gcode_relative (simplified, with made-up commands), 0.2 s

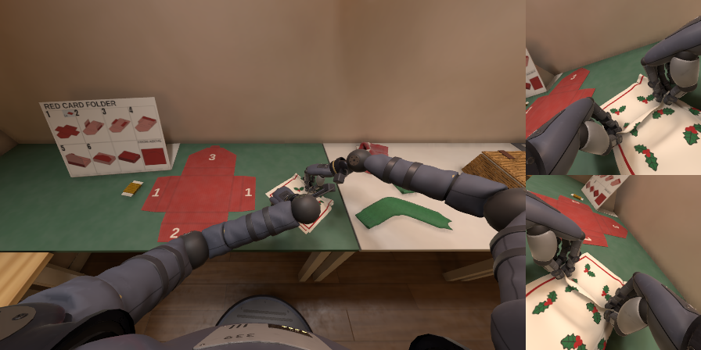R 564 -150 16, -13 14 -98, 59 81 4, 0, tips 16 33 123, 21 47 125, 4 45 124, -12 46 121, -28 49 109. L 479 -64 16, 15 -13 -98, -82 -57 -4, 0, tips 15 -37 125, 21 -50 125, 6 -50 125, -12 -47 121, -28 -49 110. Base. Camera 126 6 580, 66 4 -75, 6 -100 0

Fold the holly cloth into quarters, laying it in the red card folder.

T1 G91 G1 X-0.1 Y-0.2 Z14.5
T1 M100 (thumb) 0.1 1.5 -0.8
T2 G91 G1 X-0.3 Y0.1 Z14.5 A0.0 B0.0 C0.0 S0.3
